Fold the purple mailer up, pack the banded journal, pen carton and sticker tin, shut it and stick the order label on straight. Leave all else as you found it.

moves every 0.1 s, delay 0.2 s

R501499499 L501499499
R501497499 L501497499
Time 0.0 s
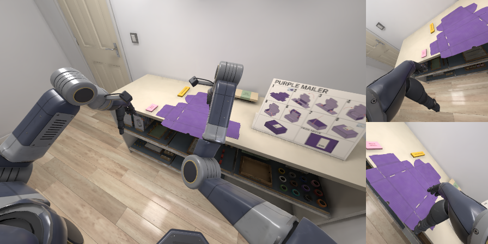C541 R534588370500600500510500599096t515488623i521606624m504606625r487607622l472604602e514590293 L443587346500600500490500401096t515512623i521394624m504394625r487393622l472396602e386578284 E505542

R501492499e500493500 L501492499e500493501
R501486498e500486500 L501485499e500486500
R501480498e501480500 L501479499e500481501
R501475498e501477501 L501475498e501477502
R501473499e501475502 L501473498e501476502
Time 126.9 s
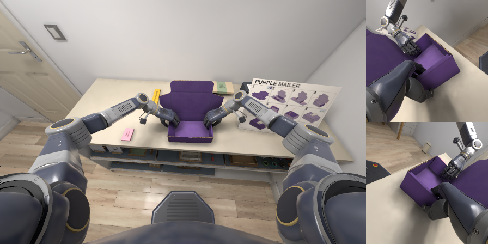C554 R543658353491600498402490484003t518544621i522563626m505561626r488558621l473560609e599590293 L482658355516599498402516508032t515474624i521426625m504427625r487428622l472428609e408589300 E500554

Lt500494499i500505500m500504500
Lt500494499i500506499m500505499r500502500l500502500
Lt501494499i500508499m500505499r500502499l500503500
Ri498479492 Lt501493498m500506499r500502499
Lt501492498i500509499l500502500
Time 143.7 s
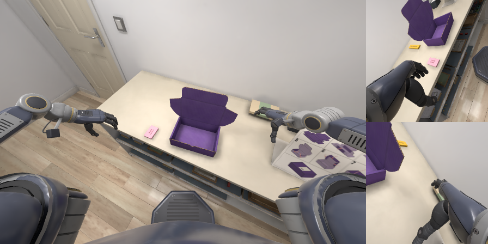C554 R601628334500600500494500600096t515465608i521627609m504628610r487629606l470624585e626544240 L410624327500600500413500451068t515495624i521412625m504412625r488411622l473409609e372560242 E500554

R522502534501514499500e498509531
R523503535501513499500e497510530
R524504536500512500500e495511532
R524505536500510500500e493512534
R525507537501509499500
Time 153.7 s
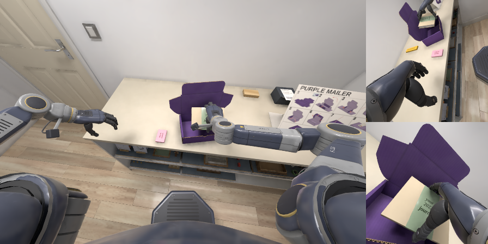C554 R534632351500593537501463593096t516474617i522610621m504609623r488609621l471605602e609581288 L410624326500600500413500451068t515495624i521412625m504412625r488411622l473409609e373560242 E500554

R485512501500493500500
R489515501500494500500
R494519501t494517505m501492501e494508502
R497524501501498500500e494511501
R499526501e493514499
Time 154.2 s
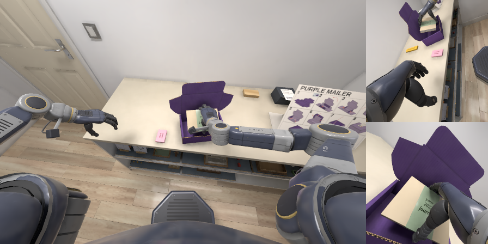C554 R528639352497593537492463592096t516474617i522610621m504609623r488609621l471605602e607583289 L410624326500600500413500451068t515495624i521412625m504412625r488411622l473409609e373560242 E500554

R501525501500500500500e494515497
R501522501e495513497
R501519501499500500500e495510499
R501513500497500500500e496503502
R500508499495500500500e497497505
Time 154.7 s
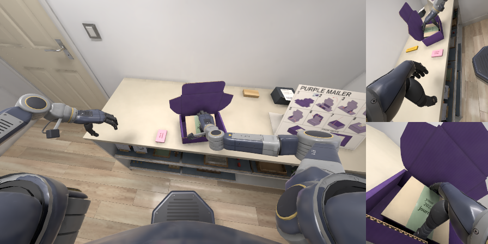C554 R527653353497593537491463592096t516474617i522610621m505609623r488609621l471605602e604590288 L410624326500600500413500451068t515495624i521412625m504412625r488411622l473409609e373560242 E500554

R500505499493500499500e497493508
R501504499491500499500e496490510
R501504500491500499500e496488511
R501504500491500499500
R501504499491500499500
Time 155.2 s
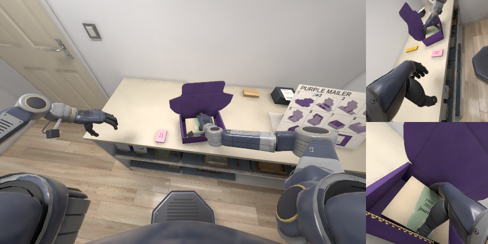C554 R527658353498597525490475596096t516474617i522610621m505609623r488609621l471605602e602589291 L410624326500600500413500451068t515495624i521412625m504412625r488411622l473409609e373560242 E500554

R501503499492500499500
R501503500492500499500
R500503500493500499500t497515506i499483505m500494502r501492502
R500501500496500499500t497504502i500494502m500498501r500497501
Rt500499499i500501499m500501499r500501500l500501499
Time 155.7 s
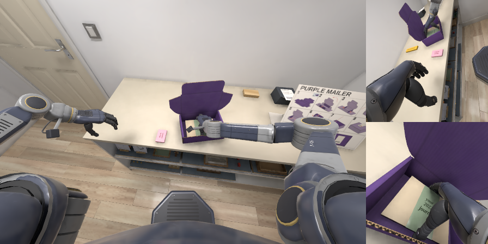C554 R527660353499600509490491599096t516474617i522610621m505609623r488609621l471605602e600583296 L410624326500600500413500451068t515495624i521412625m504412625r488411622l473409609e373560242 E500554

Rt500498498i500502499m500502498r500502499l500502498
Rt500496497i500502498m500503497r500503498l500504497
Ri500502499m500504497
Rt500495497i500501499
Rt500494496m500504497r500501499
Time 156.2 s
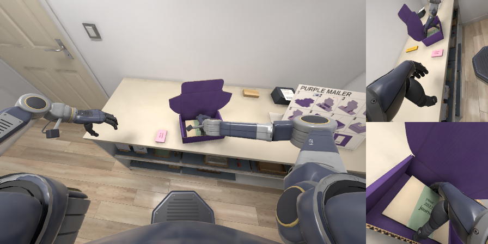C554 R527661353500600507490493599096t516474616i522614619m505611622r488613619l471608600e599582297 L410624326500600500413500451068t515495624i521412625m504412625r488411622l473409609e373560242 E500554

R501499499t500496497m499502499r500499500l500504497
Rt500503500i499497501m499500500r500496501l500498502
Rt500510504i499493503m499497501
R501498499501500500500t501518506i499489504m499494501
R500491499505500501500t500513505i500493503m500495501
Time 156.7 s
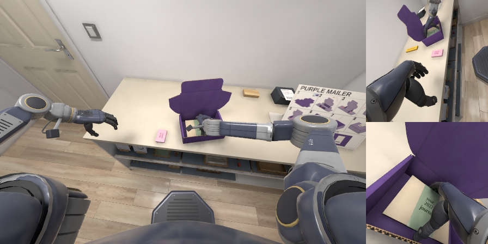C554 R527661353500600507490493599096t515475616i521615619m505612622r488613618l471610599e599582297 L410624326500600500413500451068t515495624i521412625m504412625r488411622l473409609e373560242 E500554

R500484498509500501500t499506502i500496502m500497501r500498501e506501494
R500478497510500501500t496496497i501500500m501499500r500499500e507499494
R500473496511500501500t497494496i500501500m501500500e508499493
R500468497511500502500r500499500e509497493
R501467497509500501500t500499499i500501499m500504497r500505497l500506496e508497493
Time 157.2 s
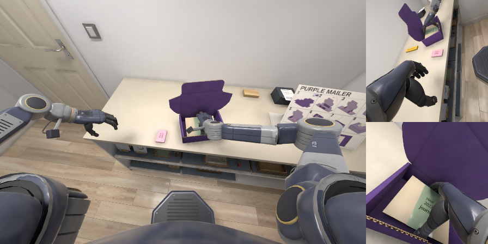C554 R527653353499598519490480598096t516476617i521615619m504613622r487613618l472607601e602583295 L410624326500600500413500451068t515495624i521412625m504412625r488411622l473409609e373560242 E500554

R501480498505500500500t501504502i500501499m499504497l501505496e506512488
Rt503504503e503530481
Rl500504497e500539476
R501500499t499500501l499503497e496539474
Rt498500500l499504497e493538474
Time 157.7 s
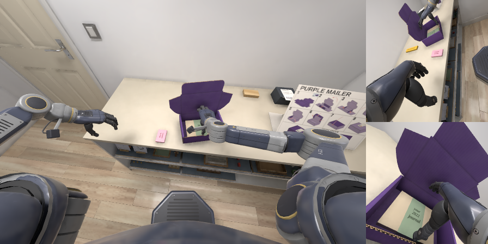C554 R527643353497595530490470595096t516477617i521616618m504617619r487617615l473609599e605588288 L410624327500600500413500451068t515495624i521412625m504412625r488411622l473409609e373560242 E500554

Re489537474
Rl500502499e486535474
Re482533474
Re479532474
Re476530475
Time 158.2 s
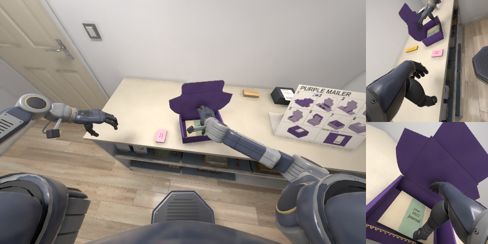C554 R527643353497595530490470595096t515477617i521616618m504617619r487618615l472614595e600609274 L410624327500600500413500451068t515495624i521412625m504412625r488411622l473409609e373560242 E500554

Re473528476
Re471525477
Re469522478
Re468519479
Re468516481
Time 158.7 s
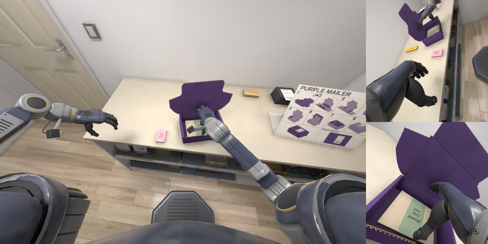C554 R527643353497595530490470595096t515477617i521616618m504617619r487618615l472613596e587625261 L410624327500600500413500451068t515495624i521412625m504412625r488411622l473409609e373560242 E500554

Re470512484
R501497498t500503502i500496503m500496503r500495503l500496503e474509488
R506485495t500512507i500488507m500488507r500488506l500489508e489503496
R512473490500499500500i500487507m500488506r500488506l500489508
R527475483497496500500i500485505m500488504r500489504l500488507
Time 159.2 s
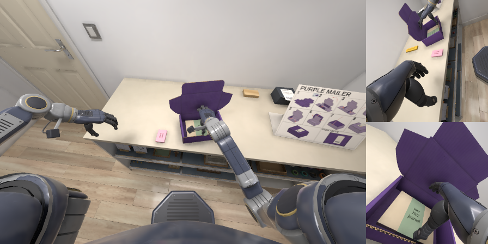C554 R527642352497595530490470595096t515479618i521615619m504615620r487615617l473611598e570632251 L410624327500600500413500451068t515495624i521412625m504412625r488411622l473409609e373560242 E500554

R540485477495494499500t500512502i500487502m500488501r500490501l500491504
R546490474494493498500t500510501i500489500m500488500r500488500l500494503
R547491473493493498500i500490500m500488500r500489500l500492503
R547492473493493498500t500508500i500490500m500488500r500488500l500491503e511498492
R548493473493493498500t500511500i500495500m500495500r500495500
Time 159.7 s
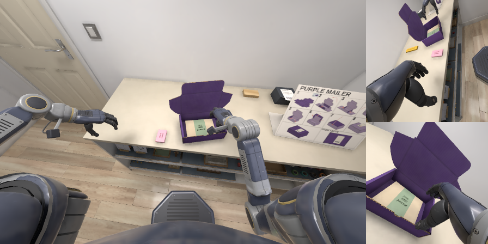C554 R545632341497597523481477595082t515497624i521593625m504595625r488596622l472595607e568633245 L410624327500600500413500451068t515495624i521412625m504412625r488411622l473409609e373560242 E500554

R548493473493493498500t500505500i500496500m500495500r500495500
R548492473493493499500t500504500r500497500
R548492473492493498500t500502500m500499500
R548492473492493498500t500513500i500494500m500497500e536486495
R548492473493493498500t500503500i500499500m500499500e535484493
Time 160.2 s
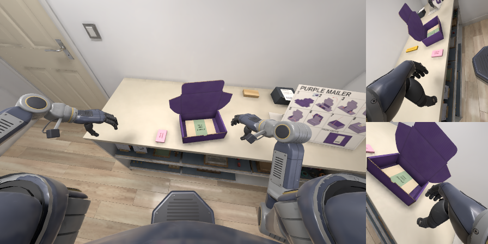C554 R570627327498599511468489594064t515506624i521585626m504585625r488586622l473587610e576631241 L410624327500600500413500451068t515495624i521412625m504412625r488411622l473409609e373560242 E500554

R544492475493493499500t501513499i500493499m500495499e530484493
R527495484t500496500i500503500m500501500e518489497
Rm500501500
R501500499
hold
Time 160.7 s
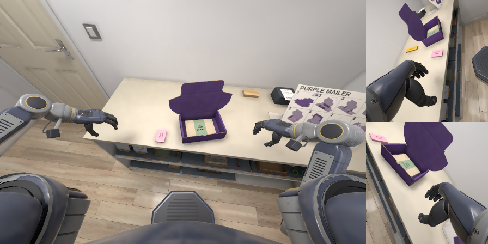C554 R590624315499600501458499591053t515515624i521581625m504583625r488585622l473587610e590624238 L410624327500600500413500451068t515495624i521412625m504412625r488411622l473409609e372560242 E500554

R500500499500500499500
hold
B501501497
B503505487
R500499500 B505511474
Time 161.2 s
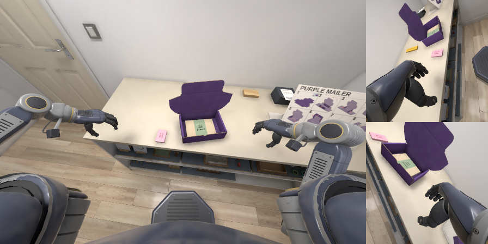C554 R590624315500600500458500591060t515510625i521585626m504584625r488585622l473587610e591624238 L410624327500600500413500451068t515495624i521412625m504412625r488411622l473409609e373560242 E500554

B508517460
B512521448
B514525439
B515527433
B517528429
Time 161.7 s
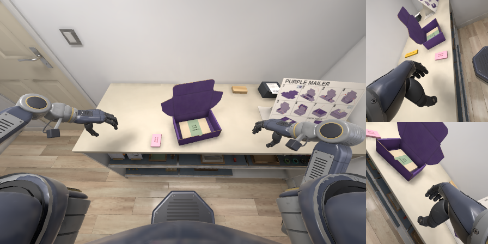C554 R590624316500600500458500591060t515510625i521585626m504584625r488585622l473587610e592624240 L410624327500600500413500451068t515495624i521412625m504412625r488411622l473409609e373560239 E500554

B517529427
B516529428
B515527433
B514523440
B511520450
